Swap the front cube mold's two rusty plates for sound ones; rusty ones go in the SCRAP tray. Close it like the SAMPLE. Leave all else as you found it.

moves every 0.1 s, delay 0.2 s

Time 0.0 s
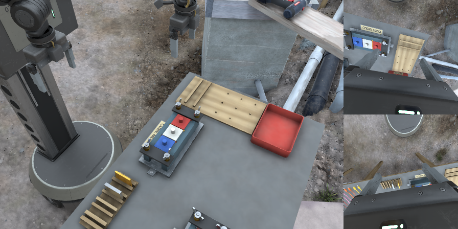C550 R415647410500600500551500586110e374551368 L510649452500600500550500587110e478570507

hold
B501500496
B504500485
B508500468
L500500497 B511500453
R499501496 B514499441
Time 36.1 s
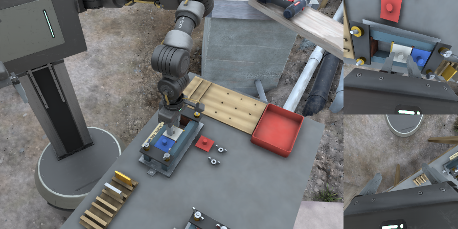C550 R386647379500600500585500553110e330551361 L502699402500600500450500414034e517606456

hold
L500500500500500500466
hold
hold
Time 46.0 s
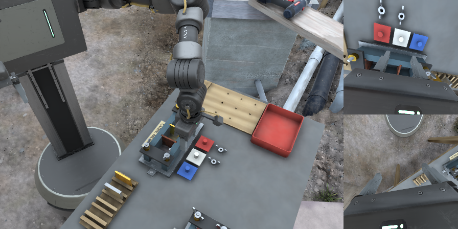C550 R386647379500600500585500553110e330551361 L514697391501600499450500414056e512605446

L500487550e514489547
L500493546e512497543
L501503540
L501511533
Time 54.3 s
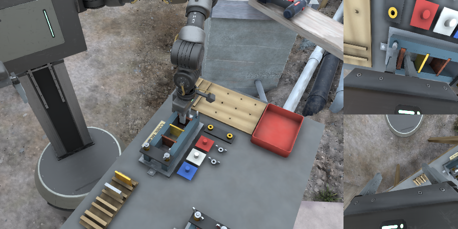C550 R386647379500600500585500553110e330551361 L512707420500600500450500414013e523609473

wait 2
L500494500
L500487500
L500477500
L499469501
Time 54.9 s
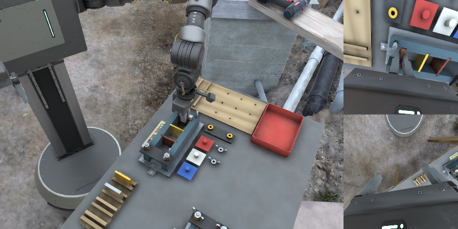C550 R386647379500600500585500553110e330551361 L512706420500600500450500414009e523609473

L499465500
L500465500
L503466500499499500500
L506467499498497500500e497479511
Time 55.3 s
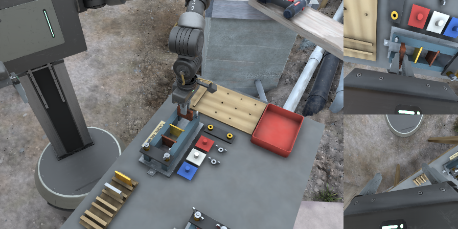C550 R386647379500600500585500553110e330551361 L512694420500600500450500414009e523603475

L514472497495492499500e497480513
L523478495492487498500e499488517
L529487494490484497500e502499520
L532494493490483497500e503505519
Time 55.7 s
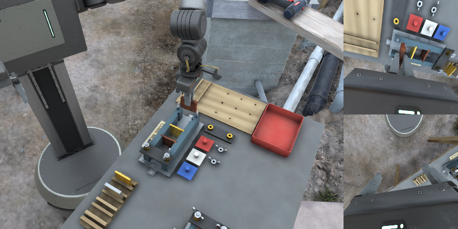C550 R386647379500600500585500553110e330551361 L516682419501600496456497410009e522596480

L532499493490483497500
L531502493490483497500
L531504493489483497500
L531505493489483497500
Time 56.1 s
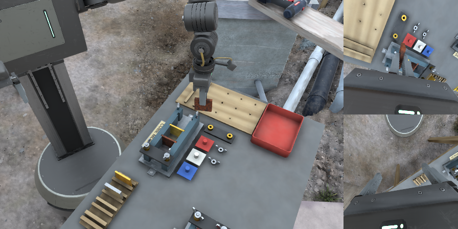C550 R386647379500600500585500553110e329551361 L529680417507598483477485404009e523597487

L532506494489483497500
L531508494490483497500
L531509494490483497500
L531509493490483497500
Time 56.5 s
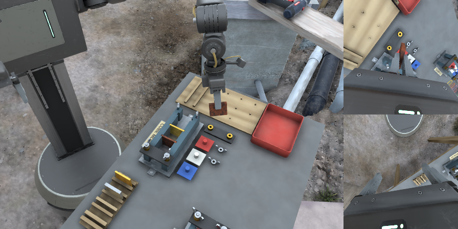C550 R386647379500600500585500553110e329551361 L541682414517594472499471404009e524602492

L532508494489483497500
L532509494489483497500
L532509495489484497500
L532509495489483497500
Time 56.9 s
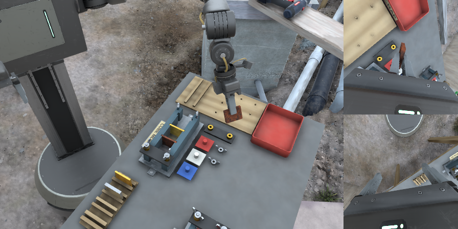C550 R386647379500600500585500553110e329551361 L554686411528589464520458411009e525607494

L532508495490483497500
R500500500 L532508495490483497500
L531508495489483497500
L532509496489483497500
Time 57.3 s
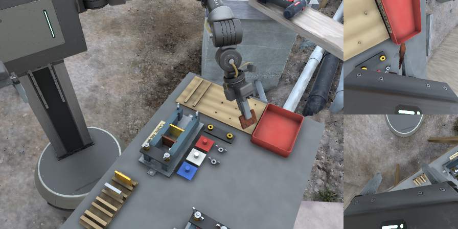C550 R386647379500600500585500553110e329551361 L567690409540583460537446425009e526613495

L531509495489483497500
L532509495490483497500
L531508495490483496500
L530508496490484496500e500512485
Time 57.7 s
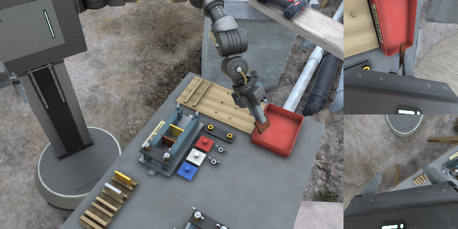C550 R386647379500600500585500553110e330551361 L580694408552575459551434444009e526618492

L523507496491487497500e500509487
L517504497494491498500
L508502498497495499500
hold
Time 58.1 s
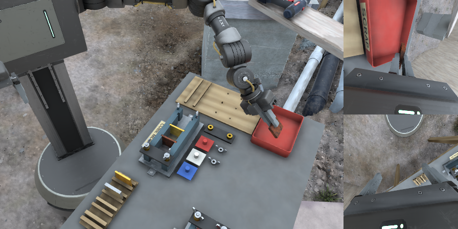C550 R386647379500600500585500553110e330551361 L591698406563568462557426464009e526623486

L499499500
hold
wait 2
L500506500
L500513500
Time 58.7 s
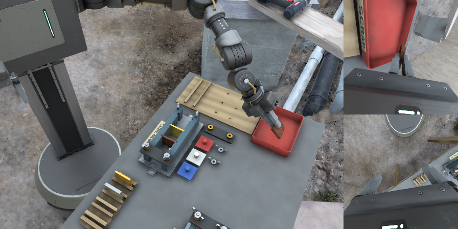C550 R386647379500600500585500553110e330551361 L592698406565567463558426466009e526624484

L500521501499501500500
L500524501
L500524501
L500518500
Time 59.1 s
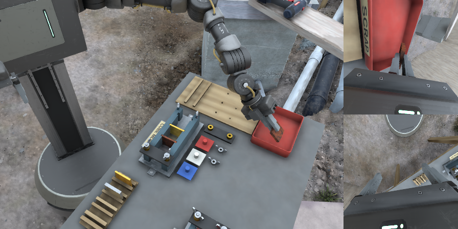C550 R386647379500600500585500553110e330551361 L593704406564567462558426467009e526626483

L500509500
L499502500500500500514
hold
hold
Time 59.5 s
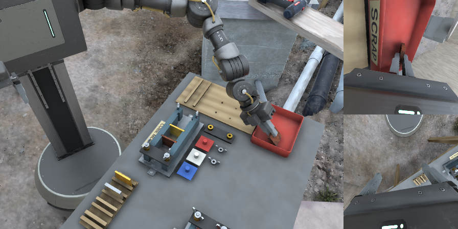C550 R386647379500600500585500553110e330551361 L593711406564567462558425467009e525631482

hold
hold
hold
hold
L500500501
